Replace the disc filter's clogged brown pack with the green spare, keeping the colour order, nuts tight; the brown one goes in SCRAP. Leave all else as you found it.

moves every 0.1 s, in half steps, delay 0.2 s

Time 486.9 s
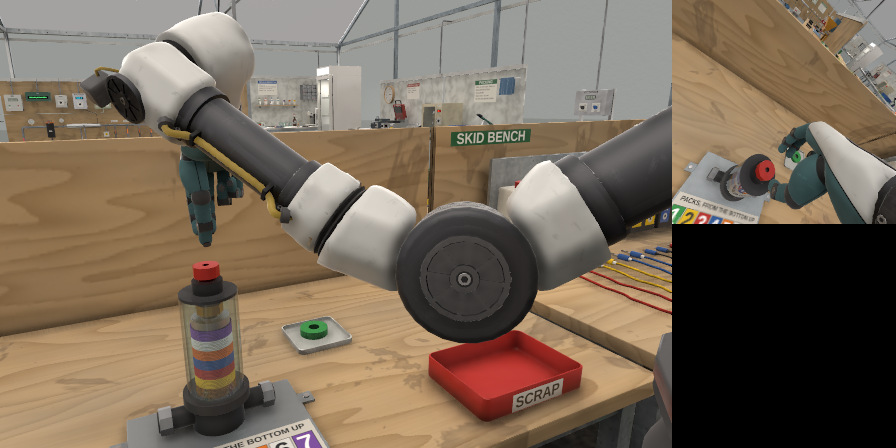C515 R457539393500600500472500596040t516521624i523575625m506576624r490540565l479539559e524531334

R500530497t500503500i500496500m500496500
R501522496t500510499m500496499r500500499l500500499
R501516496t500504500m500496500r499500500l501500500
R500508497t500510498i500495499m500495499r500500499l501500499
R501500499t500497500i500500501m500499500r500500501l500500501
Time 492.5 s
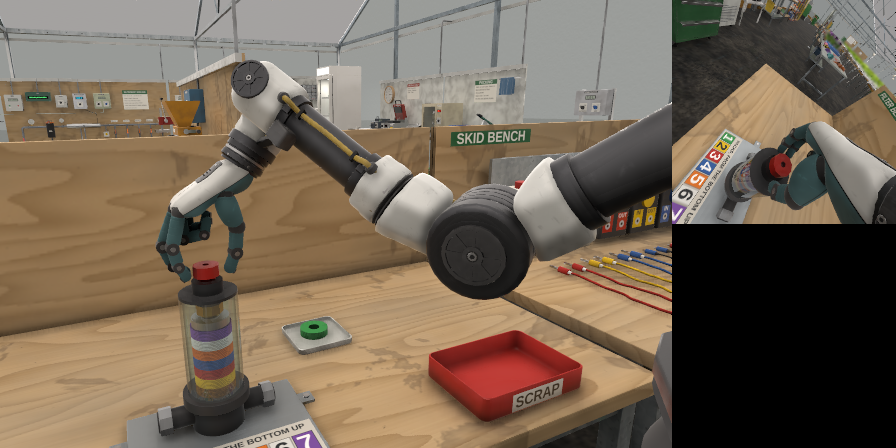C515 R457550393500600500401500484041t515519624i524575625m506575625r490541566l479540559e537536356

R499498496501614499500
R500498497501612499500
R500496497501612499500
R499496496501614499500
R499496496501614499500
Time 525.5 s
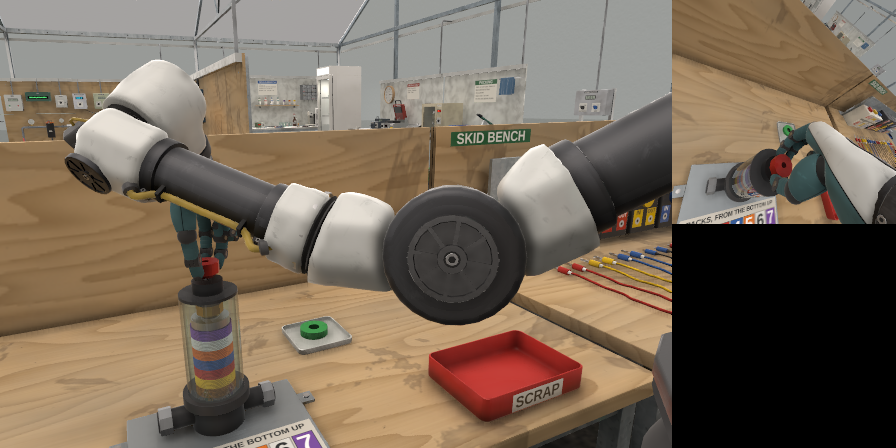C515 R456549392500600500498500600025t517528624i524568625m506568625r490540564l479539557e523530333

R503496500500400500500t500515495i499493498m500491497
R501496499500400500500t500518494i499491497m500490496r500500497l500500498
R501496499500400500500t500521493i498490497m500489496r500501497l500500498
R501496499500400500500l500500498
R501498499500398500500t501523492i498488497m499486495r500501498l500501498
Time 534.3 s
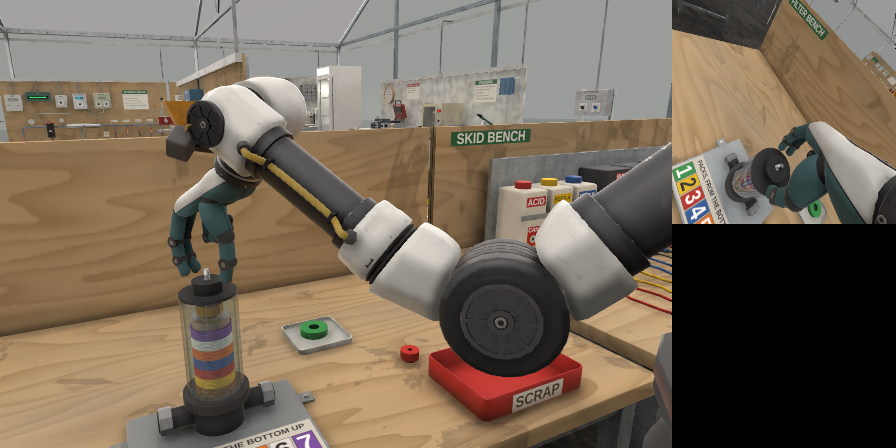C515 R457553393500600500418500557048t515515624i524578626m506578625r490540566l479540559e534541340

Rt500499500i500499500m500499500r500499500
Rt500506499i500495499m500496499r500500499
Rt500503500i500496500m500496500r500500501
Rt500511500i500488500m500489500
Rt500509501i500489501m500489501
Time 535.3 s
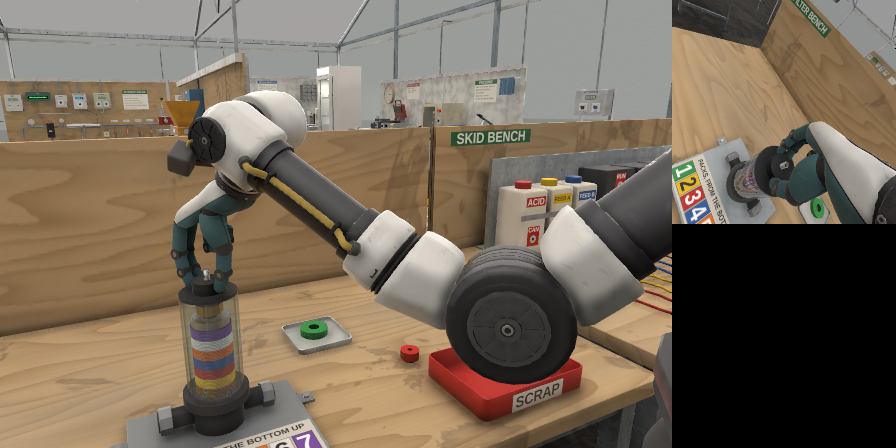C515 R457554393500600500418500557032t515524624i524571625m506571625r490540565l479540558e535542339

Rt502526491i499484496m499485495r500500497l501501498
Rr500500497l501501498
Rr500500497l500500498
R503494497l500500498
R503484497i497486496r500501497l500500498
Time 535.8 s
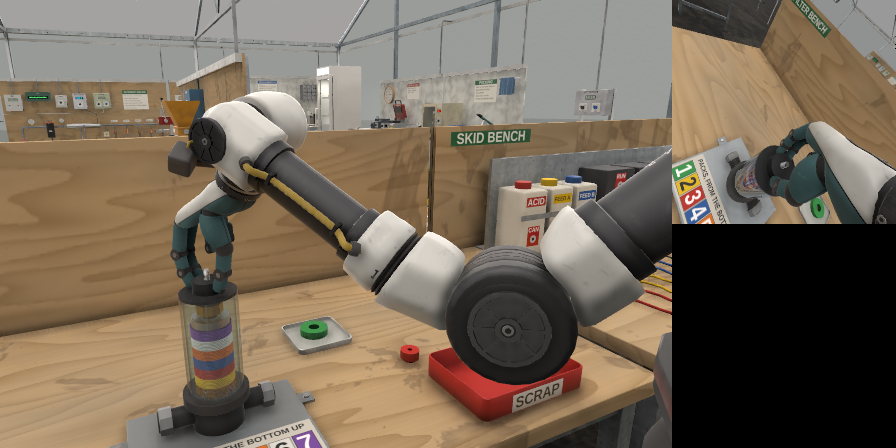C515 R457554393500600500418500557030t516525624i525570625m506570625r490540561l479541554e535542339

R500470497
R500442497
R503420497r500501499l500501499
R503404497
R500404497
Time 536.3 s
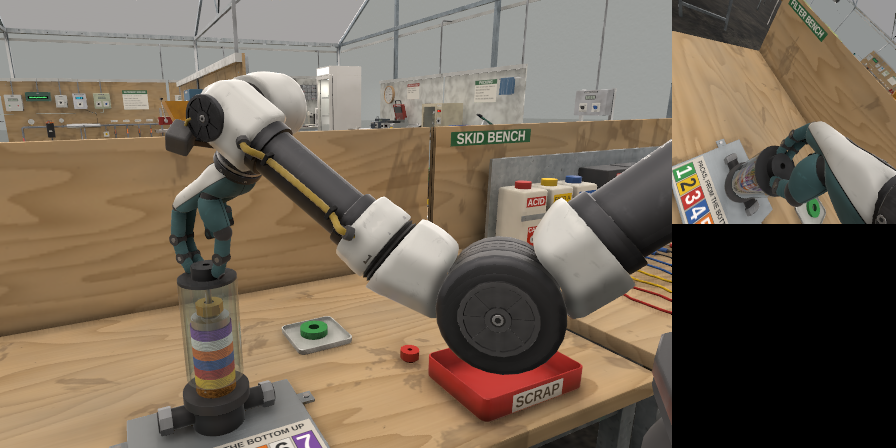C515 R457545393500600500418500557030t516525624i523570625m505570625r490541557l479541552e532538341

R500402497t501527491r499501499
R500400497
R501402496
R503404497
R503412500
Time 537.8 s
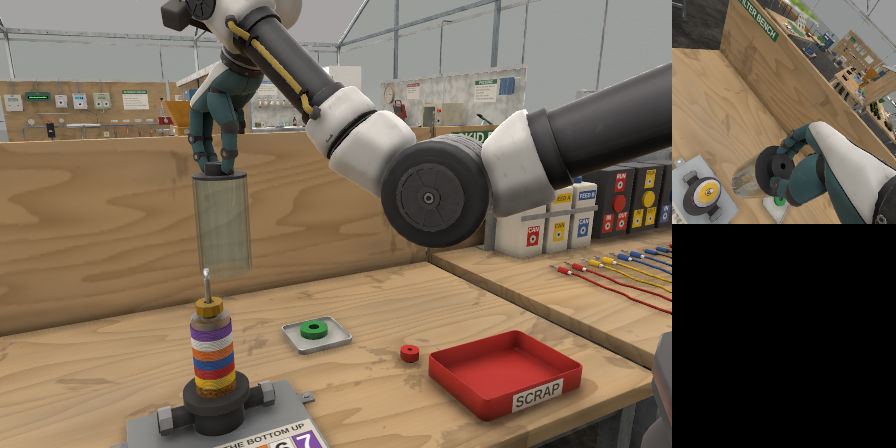C515 R459523416500600499434500575030t515525624i523570625m505570625r490542556l478541551e526521357

R505590554503526500500
R507596550500524500500
R505596545500520500500
R504596535501514501500
R504590524501510501500
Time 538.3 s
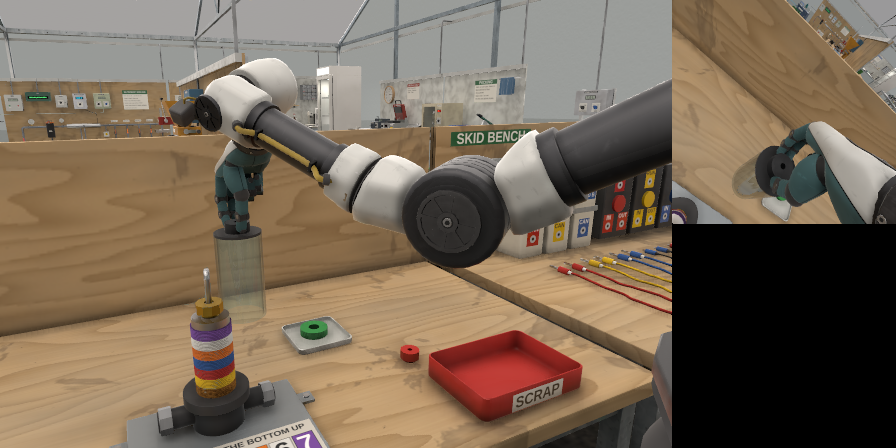C515 R460549431500600499453501588030t515525624i523570625m505570625r490542556l478541551e531525361

R503574511
R501556504
R501534499
R501518496t500520494i499490498m501490497
R501506496t500507498i500496499m500496499
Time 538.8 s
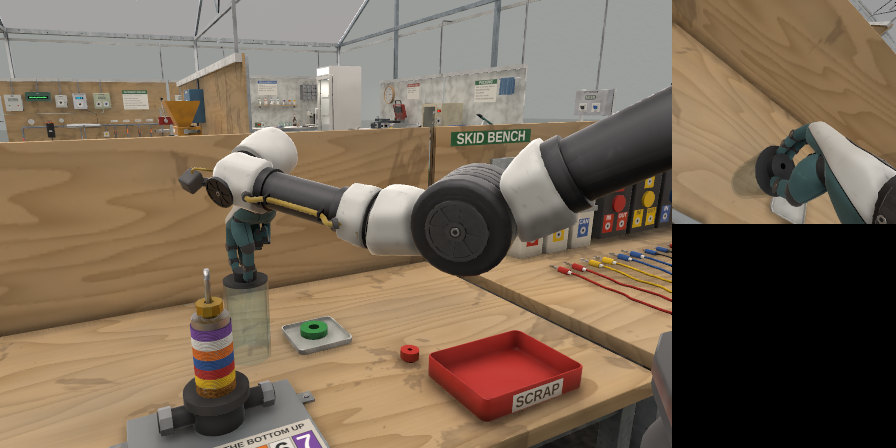C515 R460568435500600499457500590030t515525624i523570625m505570625r490542556l478541551e532527361

Rt500499500i500501500m500501500
Rt500497500i500503500m499503500
Rt500496500i499505500m500505500
Rt500487500i499513500m500513500r500500503l500499502
Rt500489500i500509500m501508500r500499504l501498506
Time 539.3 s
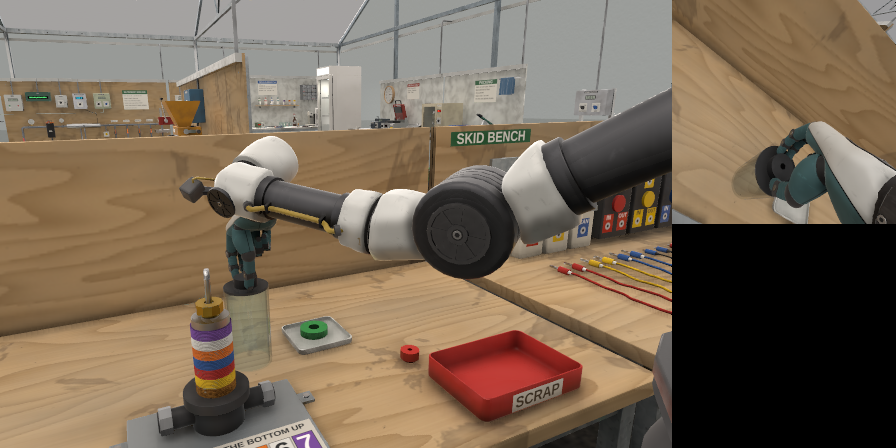C515 R460569435500600500457500590037t515522624i524573625m505574625r490542556l478541551e533528361

Rt500493500r500498507
Rr500499505l500499502
Rr500499505l500500502
Rr500500502
Rr500500502
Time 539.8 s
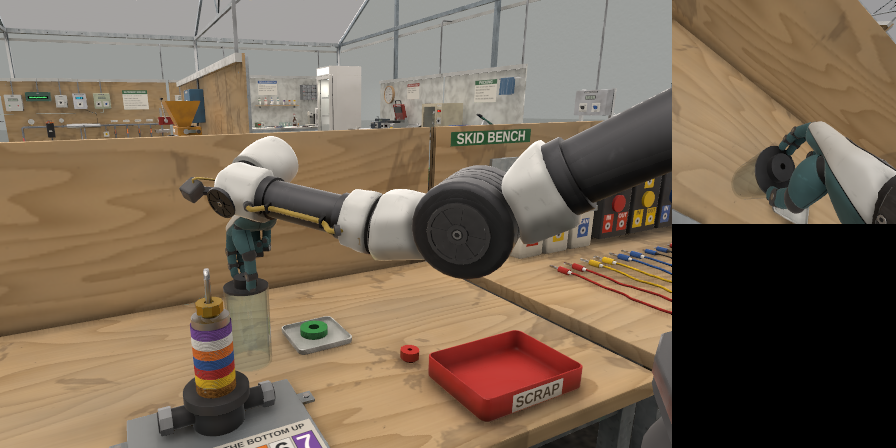C515 R460569435500600500457500590056t514511624i524582625m506582625r490540564l478539557e533528361

Rl500500502
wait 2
R501482496t501504500i500498500m500498500l501500500
R501468496t501515499i500493500m500493499r500500498l501500498
R500450489500504500500t501507500i500497500m500497500r500500499l501500500
R500442480500508500500t501516498i499491499m500492499r500500498l500500498
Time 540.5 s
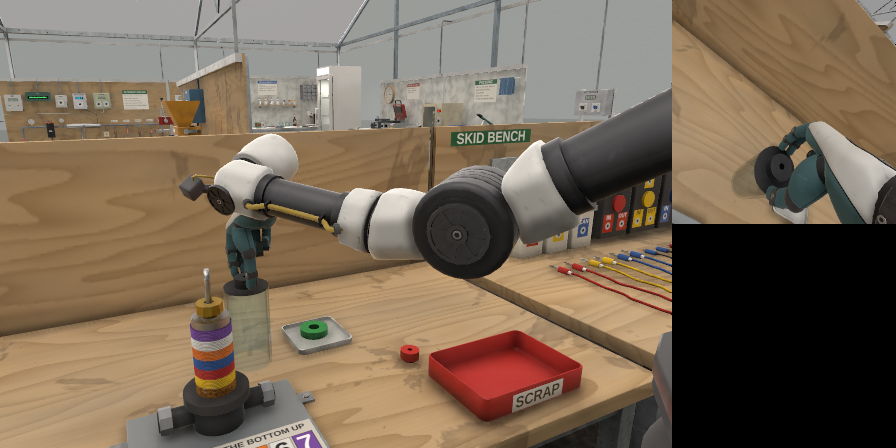C515 R460567435500600500457500590048t515516624i524579625m506579625r490540566l479539559e532528361

R497442466500514500500t500494501i500501500m500502501r500500501l500500501
R497448455501520499500
R496452448501528499500t499490501
R496458445500534500500m500501500
R496462442500538500500i500501500
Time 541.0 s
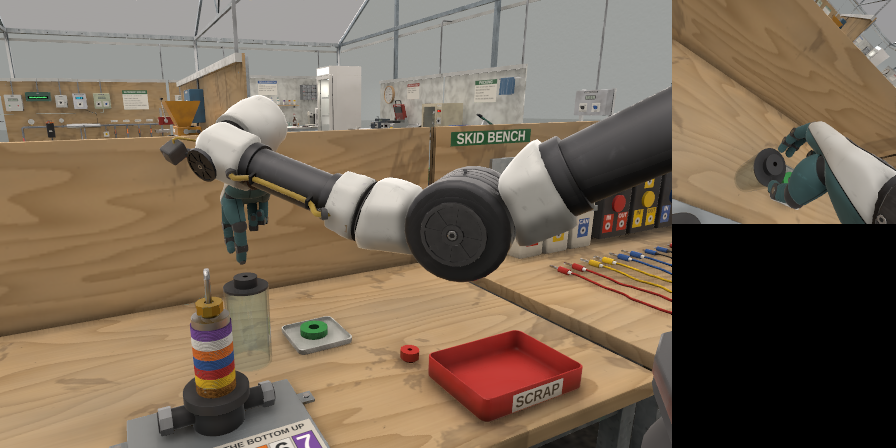C515 R459553426500600500472499596047t515516625i523578625m506579626r490540566l479539559e529527356

R495464441500538500500
R495466438499538499500
R496470436499538499500
R496474436500538500500
R495478435500538500500
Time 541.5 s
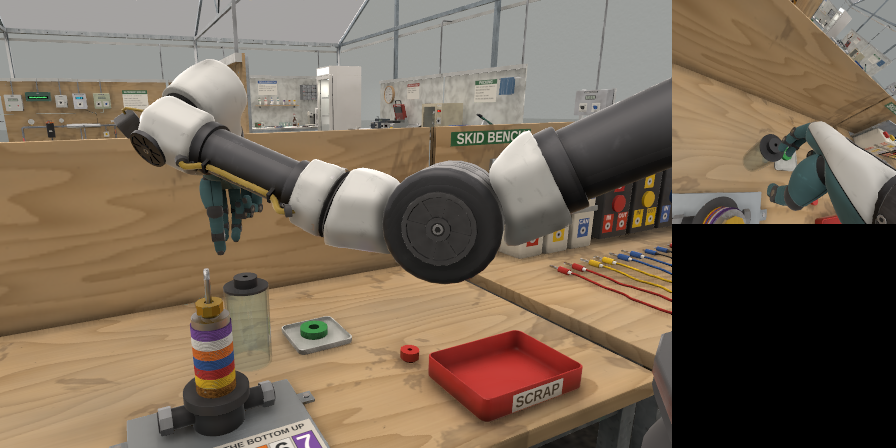C515 R458545411500600500506500600048t515515624i523579625m506579625r490540566l479539559e522523346

R493484433499534499500
R495492435499528499500
R496510445500520500500
R499526462500514500500
R500548477
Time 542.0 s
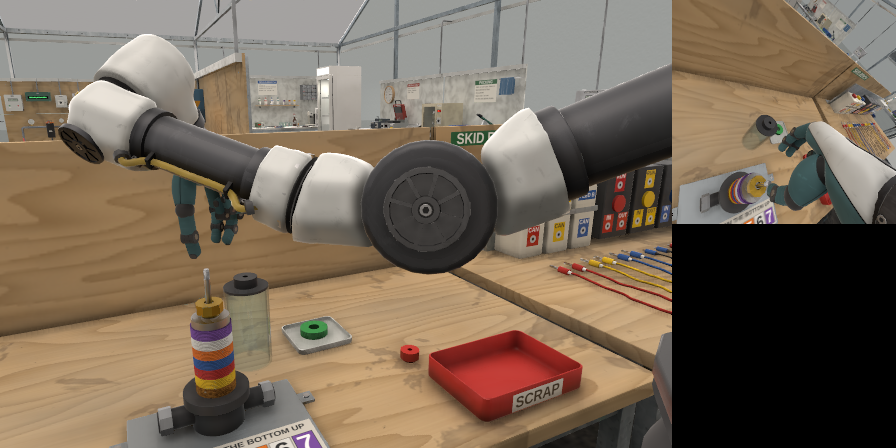C515 R457543396500600500532500595048t515515624i523579625m506579625r490540566l479539559e518519339

R501564490
R501566496
R501556499t500504500i500496500m500496500
R501540499t501510499m500495499r500500499
R500524497t500503500m500497500r500500501
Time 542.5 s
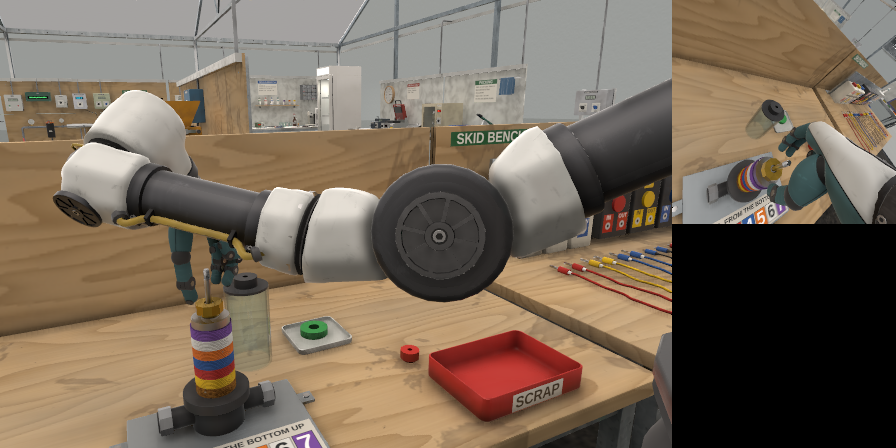C515 R456559392500600500536500593047t515516624i523578625m506578625r490540566l479539559e519524335

R501510496t500511498i500495499m500495498r500500499l500500499
Rt499498500i500499500m500500501r500500501l500500501
hold
R501496499t500496501i500496501m500496501l500500501
Ri500489500m500487499
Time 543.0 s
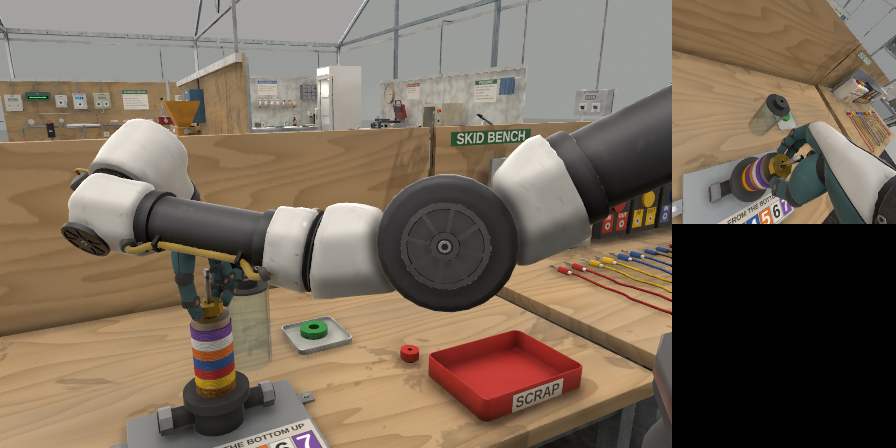C515 R456563392500600500536500593037t515522624i524573625m506574626r490540566l478539560e520525335

Ri500488500m500487499r500500499
Rt500505499i500499499m500499499l501500499
Rt501517497i499496498m500497497r500500497l501500498
Rt502529492i498490496m499491495r500500497l501500497
Rt503534488i498483494m499484493r500500497
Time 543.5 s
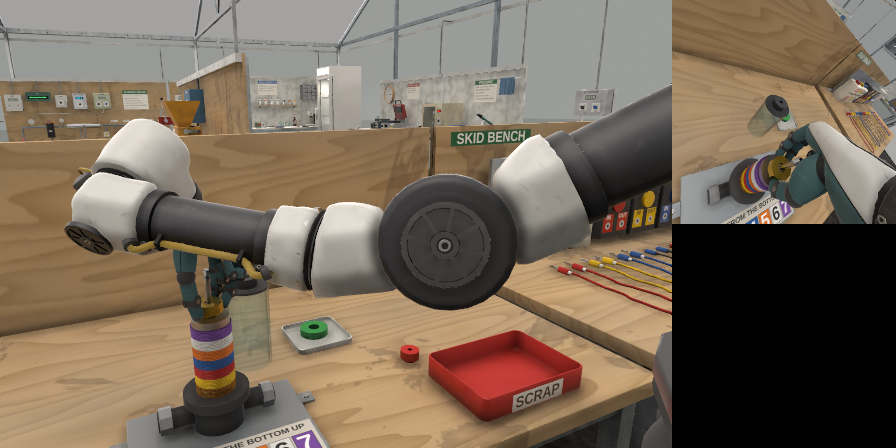C515 R457563393500600500536500593029t515523624i524567625m506567625r490540565l479539559e520525335

Rr500500497l501500497
Rt504533487i497479493m500480492r500500497
Rr500500497l500500498
Ri497480493r500500497l500500498
R501496496500498500500
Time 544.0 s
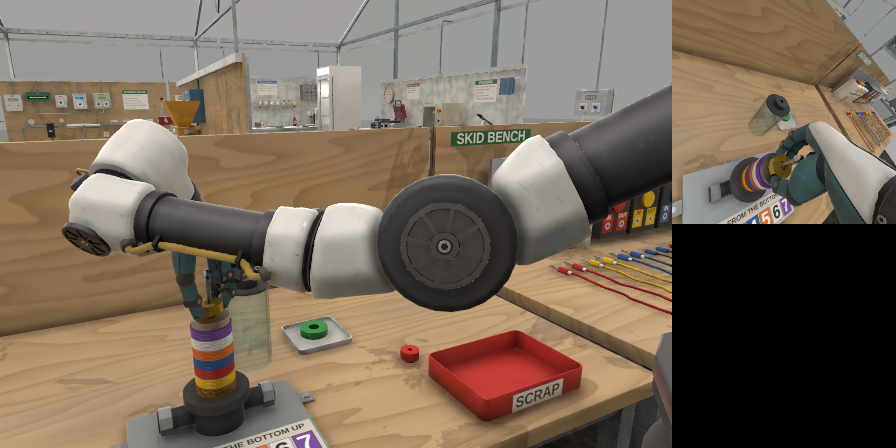C515 R457563393500600500536500593026t515525624i524567625m506567625r490540561l479539555e520525335

R500496497500486500500r500501498l500501498
R499496496500468500500
R499496496501442501500
R497496497501420501500m499483492r500501498l500501499
R496496496501404501500
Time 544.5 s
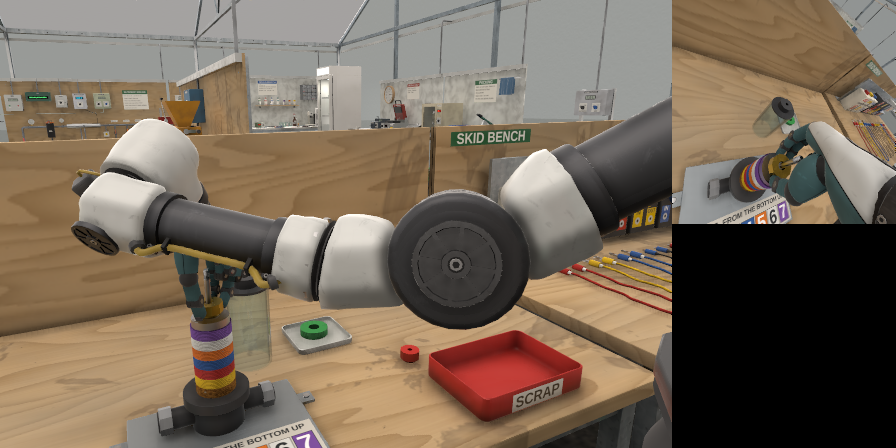C515 R457563393500600500515500599025t518526624i523567625m506565625r490541558l479540553e524531333

R494494494501392501500t497534487m500487494l500501499
R496494493501388501500t495533487i498479493r499502499l500501499
R496494493501388501500
R500496494500388500500
R501496496499388501500t502530489i498482494
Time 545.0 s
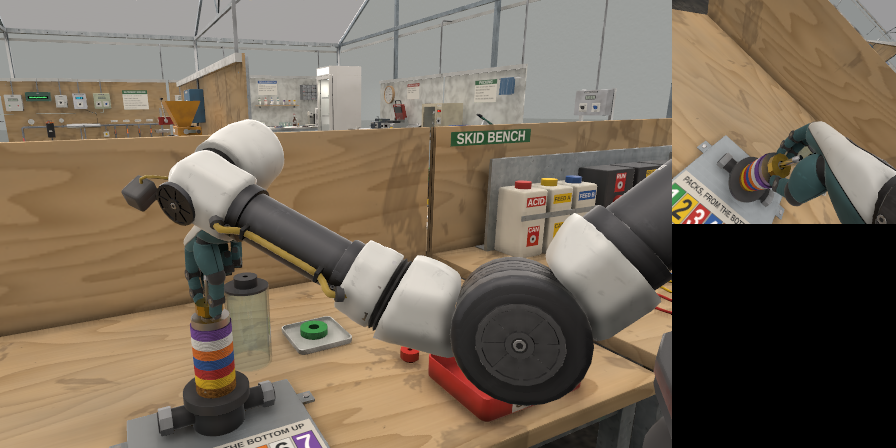C515 R457563393500600500430500572025t514526624i523567625m506566625r490543556l478542551e536544335

R501496496499390501500t503522493i499485496m500488495
R501496496500392500500t504526491i499484495m500486494
R503496497500392500500t504530489i498482494m500484493
R503496497500394500500t505533487i497481494m500483493
R503496497499398501500
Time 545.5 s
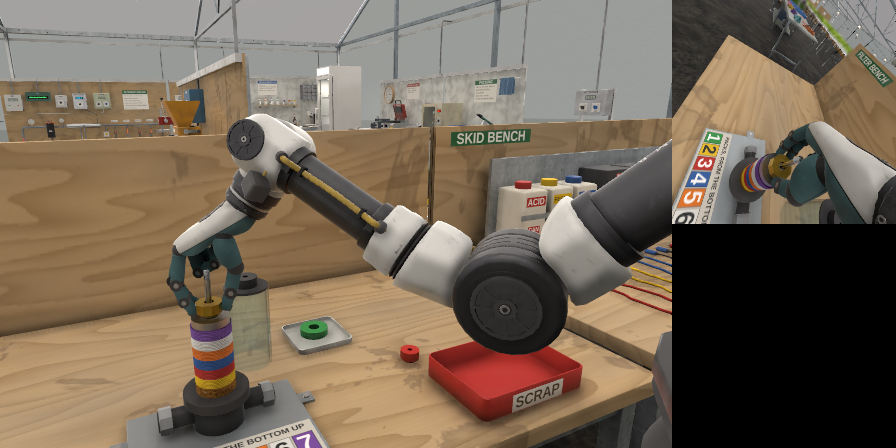C515 R457563393500600501402501481025t512526624i525566625m506566625r490543556l478542551e539540355

R503496497497410500500
R503496497499432499500i497481493
R503496497500452500500t505531489i497482494m499485494
R506496497501474501500t505528490i497484494m499486494
Rt505525492i498486495m500488495
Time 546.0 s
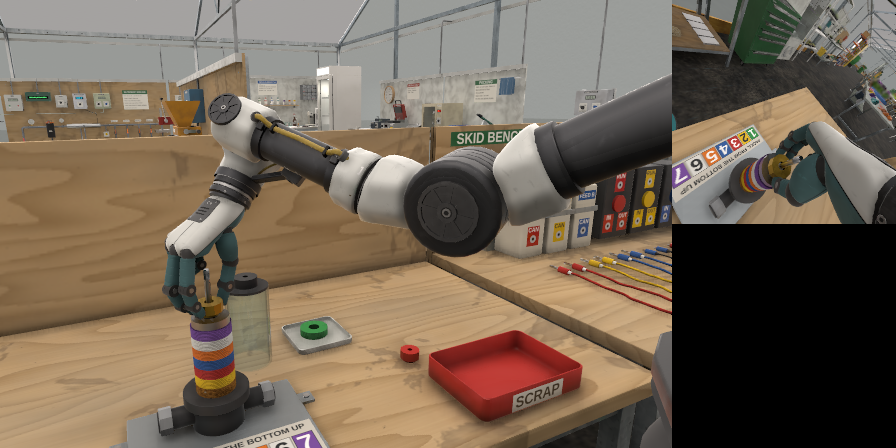C515 R456563393500600500439500421025t513526624i524566625m506566625r490543556l478542551e529520364

R504496499501498499500i498485495m500488495
Rt505529490i498483495m500486495
Rt505532488i497481494m499484494
Rt504528491i497484495m500487495
Rt501511497i499494498m500495498
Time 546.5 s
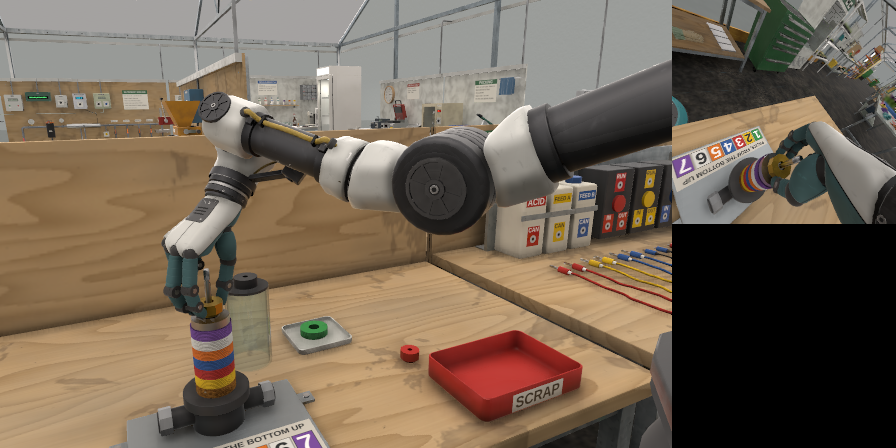C515 R456563393500600500443500418026t514526624i524567625m506566625r490543556l478542551e528518365

Rt500499500i500501500m500501500
Rt500497500i500503500m500503500
Rt500495500i500504500m500504500
Rt501492500i500508500m501508500r500499502l500500502
Rt501495500m501508500r500498506l501498505
R501496496i500502500m500505500r500499504l501496505
R501496496500502500500t501500500m500501500r500499503l501498505
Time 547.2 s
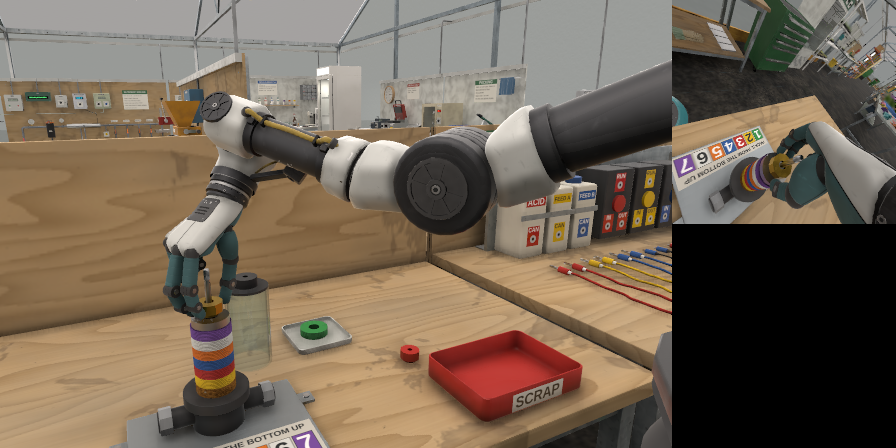C515 R457563393500600500442500418040t514519624i524575625m506574625r490542557l478542552e529518365

R501496496500514500500m500499500r500498503l500500503
R501496496500530500500r500498503l500500503
R503496497500552500500t500501500m500499500r500499503
R503496497500570500500
R501496496500586500500
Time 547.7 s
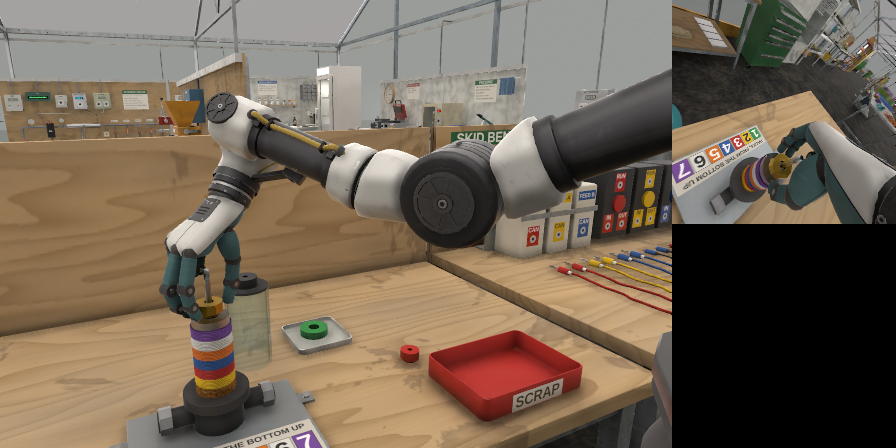C515 R457562393500600500431500428043t515518624i524575625m506576625r490539564l478539559e533527363

R500496494500598500500r500501501
R500498494500608500500r500501501
R500498494501612501500r500501501
R500496494501614501500
R499496496501614499500
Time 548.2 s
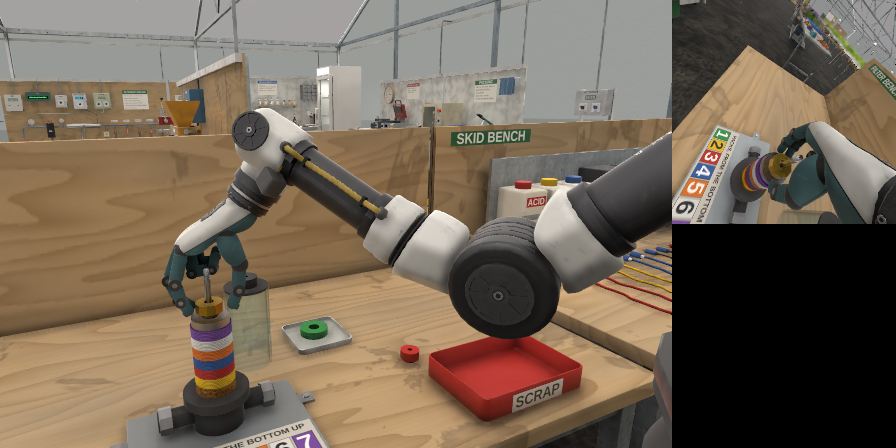C515 R457563393500600499400500505042t515518624i524575625m506575625r490540565l478539559e540544348

R499498496500612497500
R499498496501614499500
R500496497501614499500
R497496497501610499500
R497496497501604499500t500504500i500495500m500495500
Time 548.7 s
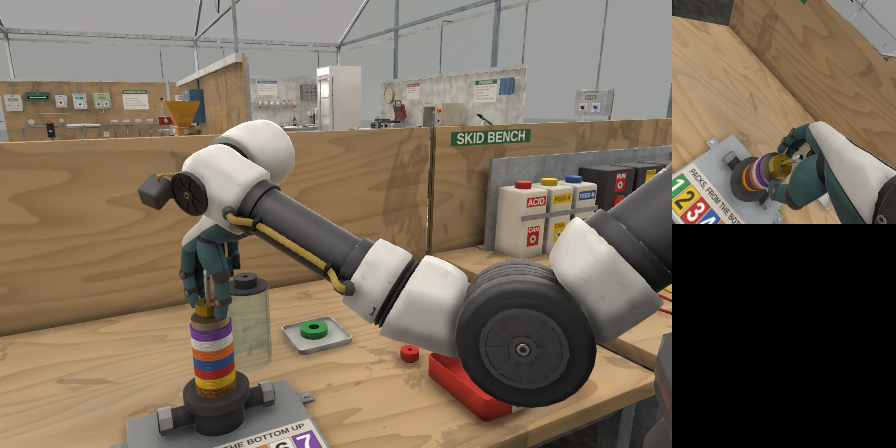C515 R457563393499600499444500583042t515518624i524575625m506575625r490540566l478539559e534543333

R499496499501596499500
R500496497500582500500t500504500i499495500m500495500
R500496497500564500500t500503500i499495500m500495500
R501496496500538500500t500503501i500499500m500499500
R501494496500502500500t500503500
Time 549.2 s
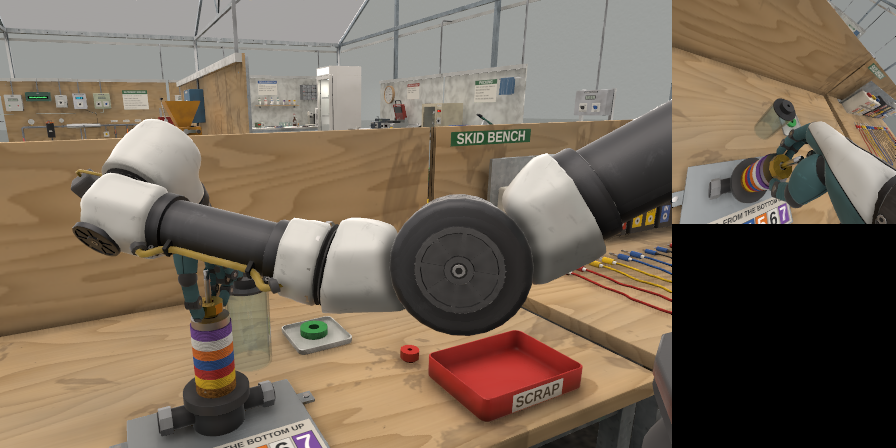C515 R456563393499600500536500593033t515522624i524570626m506571626r490540566l478539559e519523335

R503496494500468500500t500501500i500497500m500497499
R501496496500438500500t501512497i499491498m500491497r500500498l501500499
R501496496500418500500t502521493i498485496m499486495r500500497l501501497
R501496496500402500500t502525492i498484495m499486495r500500497
R501496496500394500500t502522493i498485496r500500497l501500497
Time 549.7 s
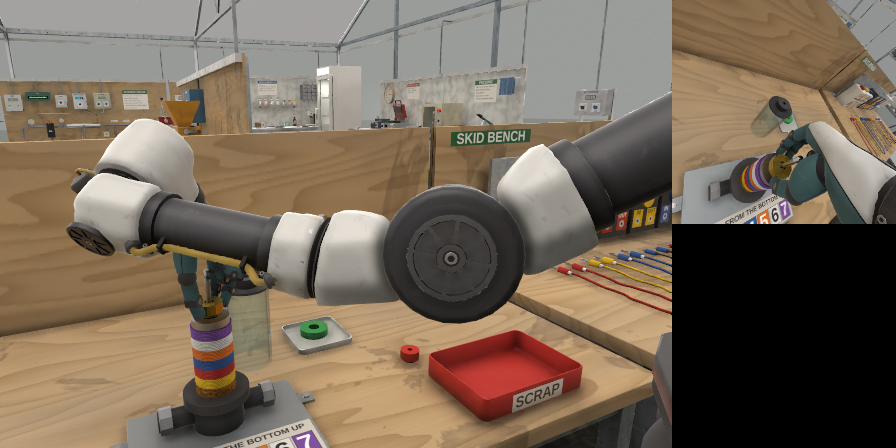C515 R457563393500600500517500599028t515525624i524569626m506569625r490540565l479539559e525533333

R503496497501388501500m500488496r500500497l501500498
R503496497501386501500t501520494i498486496m501489496l500500498
R503496497500384500500t500518494i498487496m501490496r500500497l500500498
R503496497500384500500t500517495l500500498
R503496497500384500500t500516496i498488497m500491497r500501497l500501498
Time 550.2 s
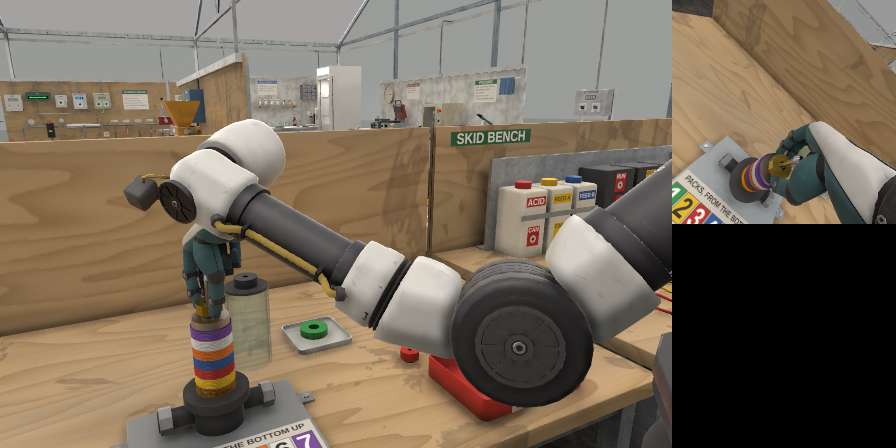C515 R457563393500600500428500570027t516526624i524569626m506568625r490540560l479540555e537545337

R503494497500386500500l500501498
R503496497499384501500
R503496497499388501500r500501499l500501499
R504494499499396501500
R503496500500408500500t501513497i499491498m500493498
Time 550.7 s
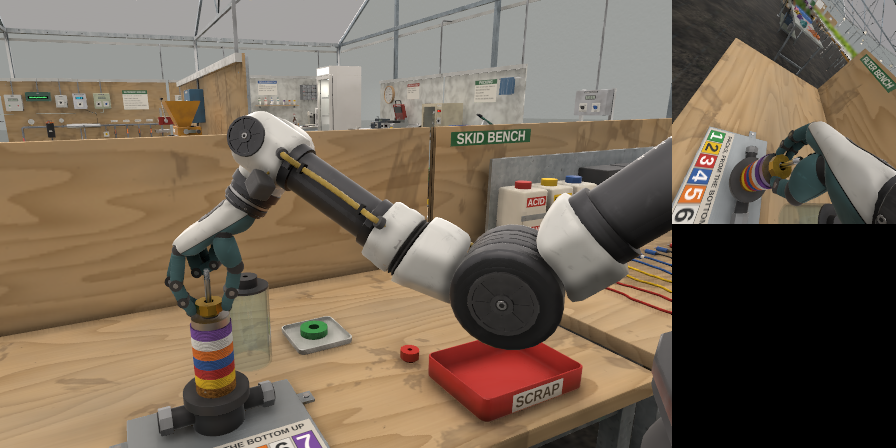C515 R457563393500600501404500474028t515526624i524568626m506568625r490541557l478541552e538537358

R503496500500428500500t500506499i499496499m500497499
R504496499499450499500t500499500i500501500m500501500r500499500l500499500
R504496499499484499500t499497500i500503500m500503500
R504496499500516500500t500495500i500504500m500504500
R503496497500548500500t500494500i500506500m500506500r500499502l500500502
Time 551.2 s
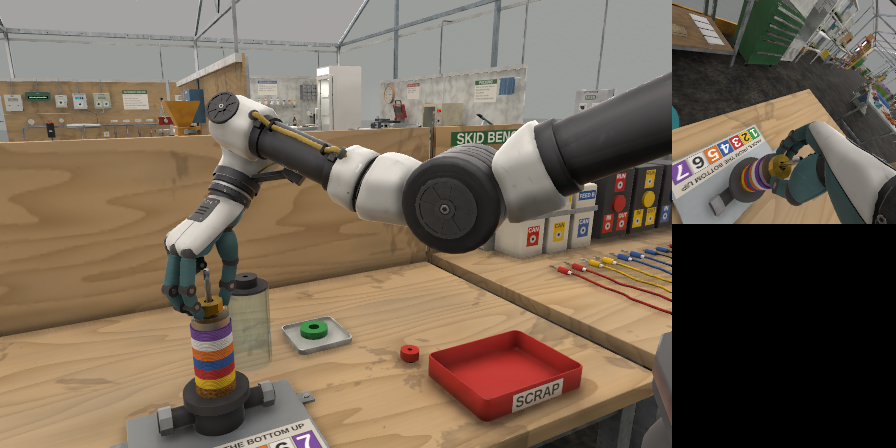C515 R457562393500600500439500421031t515524624i524570626m506570626r490541557l478541551e529520364

R503494497499570501500t500496500r500500506l501499503
R503496494499586501500i500502500r500500505l501498504
R500498494500602500500m500500499r500500503l501499505
R499496493500610500500m500499500r500500502
R499496493501612501500r500500502l500501503
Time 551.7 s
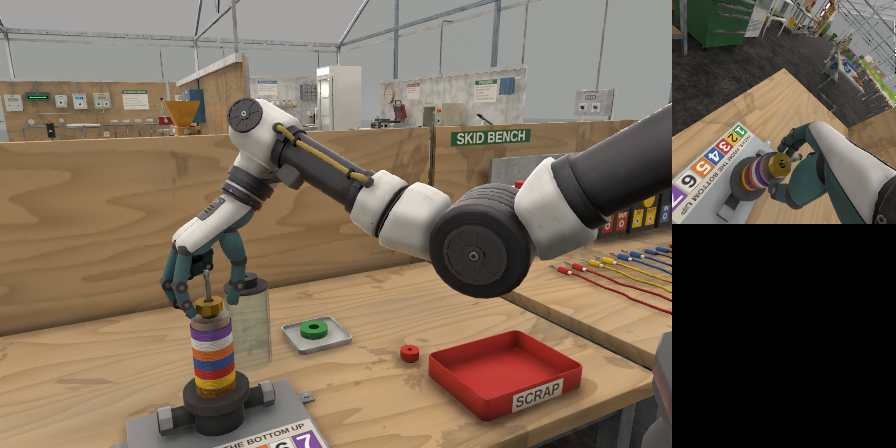C515 R457562393500600500406500465042t515519624i524576626m506576626r490540562l479539555e540539356

R499496496501612499500r500500502l500500502
R500498497501614499500r500500502
R500496497501612499500r500500502
R499498496501612499500
R499496496501612499500
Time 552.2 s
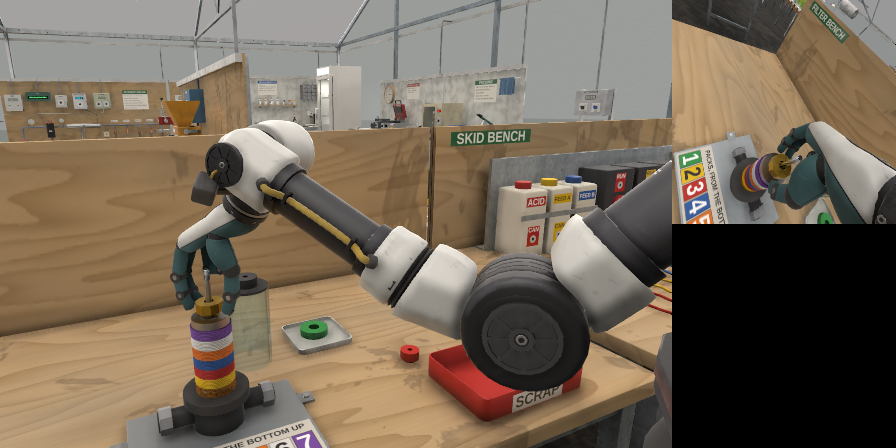C515 R457562393499600499422500562042t515518624i524576626m506575626r490540565l479539559e536544336

R497496497501610499500
R497496497501606499500t500505500i499494500m500494500
R499496499501596499500
R500496497500584500500i500493499m500494499
R500494497500562500500t500504500i500495500m500496500
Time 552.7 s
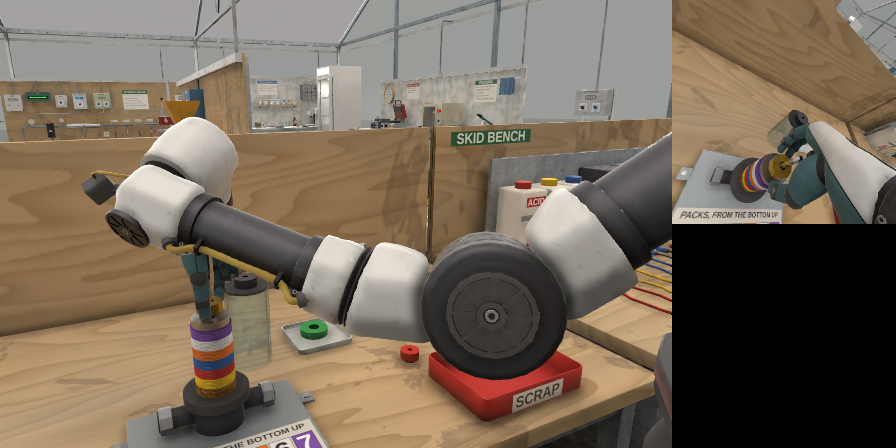C515 R456563393500600500509500600036t515521624i524573626m506572626r490540566l479539559e523531333

R501494496500540500500m500499500
R501496496500520500500t500504500i500501500
Rt500506499i499496499m500495498
Rt501516496i499490497m500490496r500500497l500500498
R503496497t502522493i498486496m499486495l501500497
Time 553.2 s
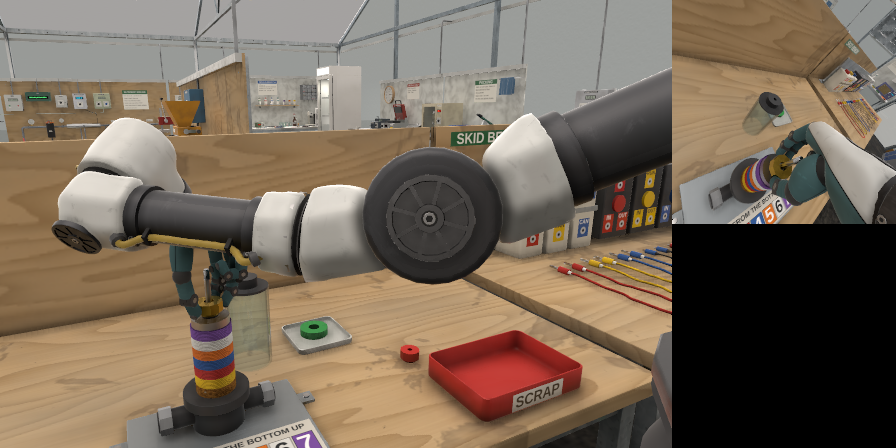C515 R456562393500600500548500588030t515524624i524569626m506570626r490540566l479539559e518520336

Rt502520494i498488497m499488496r500500497
Rt502520494i498488497m499488496r500500497l501501497
R501496496500496500500t501519494i499489497
R501496496500482500500t501517495m500489496r500500497l500500498
R503496494500462500500t501516496i499490498m500490497r499500497l500500498
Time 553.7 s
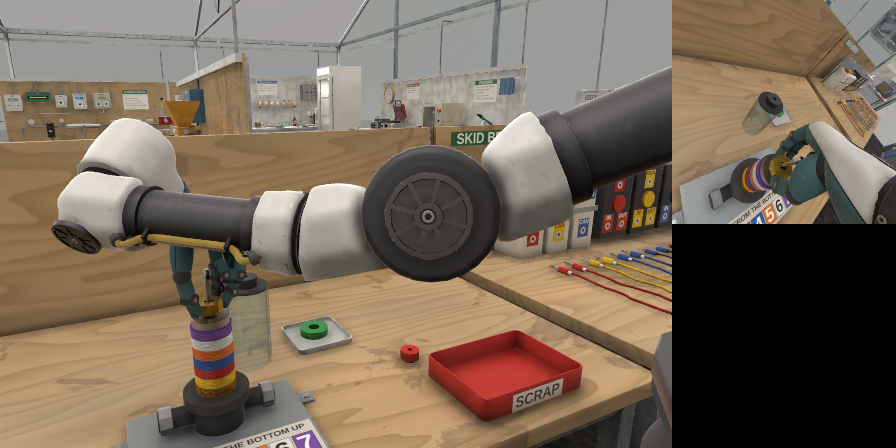C515 R456562393500600500548500588026t515526624i524567625m506568625r491540561l479540555e518520336

R503494494500438500500t500515496i498491498l500500498
R501496496500418500500m500491497r500501498l500501498
R504496496500402500500t499514496i498491497m500492497r500501498
R504496496500394500500t499512497i499492498l500501499
R503496497501390501500t498511498i499492498m500493498r500501499l500501499
